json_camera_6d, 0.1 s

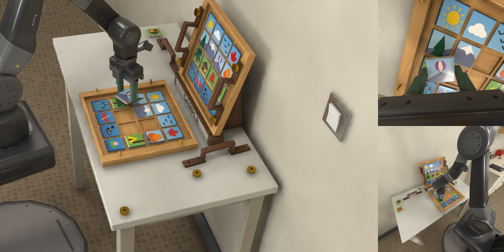R -200 -108 1783, -5 75 66, 72 48 -49, 53. Base. Camera 2019, 8 -74 -67
{"arm": {"position": [-0.200, -0.108, 1.783], "rotation": [0.689, -0.454, 0.565, 0.723, 0.483, -0.494], "gripper": 0.053}, "base": [0.000, 0.000, 0.000]}

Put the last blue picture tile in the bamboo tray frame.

{"arm": {"position": [-0.165, -0.079, 1.755], "rotation": [0.809, -0.358, 0.465, 0.586, 0.548, -0.597], "gripper": 0.043}, "base": [0.000, 0.000, 0.000]}
